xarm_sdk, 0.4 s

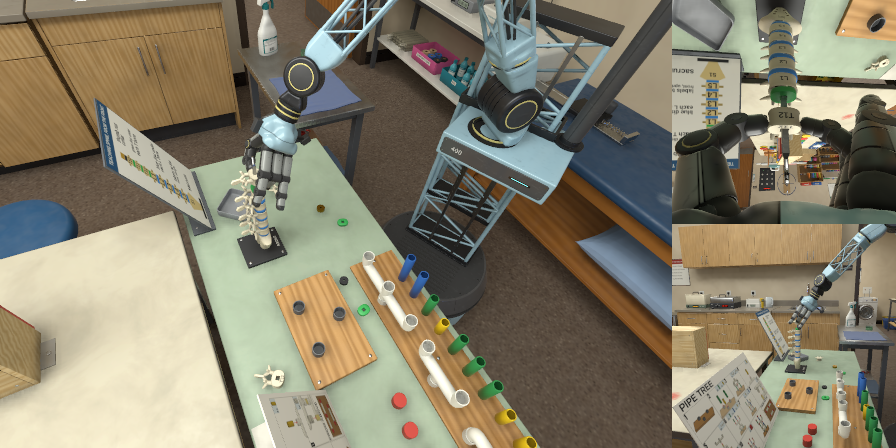R 706 -391 312, 53 -15 -84, 36 93 6, 37, tips 0 -31 157, 30 105 172, 0 30 160, -30 94 177. Base. Camera 1106 129 934, -53 -34 -78, -62 78 8
arm.set_servo_cartesian([706.3, -391.0, 312.4, 175.6, 32.8, 156.3])
arm.set_gripper_position(208)
arm.move_thumb(0.0, -31.0, 157.4)
arm.move_index(30.3, 105.3, 172.1)
arm.move_middle(0.0, 29.6, 159.9)
arm.move_ring(-30.3, 94.4, 176.6)
base.move(0.0, 0.0, 0.0)

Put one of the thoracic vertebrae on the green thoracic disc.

arm.set_servo_cartesian([706.3, -390.7, 300.9, 175.2, 36.2, 155.7])
arm.set_gripper_position(125)
arm.move_thumb(0.0, -27.4, 156.1)
arm.move_index(30.3, 107.5, 170.8)
arm.move_middle(0.0, 24.8, 158.9)
arm.move_ring(-30.3, 94.3, 176.6)
